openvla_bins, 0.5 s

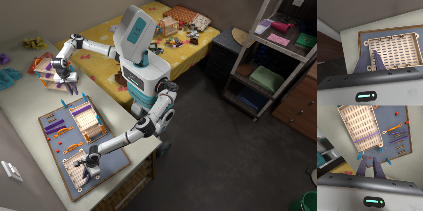R -575 -86 1240, -3 60 80, -99 7 -9, 23. L -436 444 1091, -39 76 52, -63 -63 45, 27. Base. Camera 1218, 3 -60 -80

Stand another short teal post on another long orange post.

83 178 174 128 128 128 45 128 128 128 128 128 128 54 128 128 128
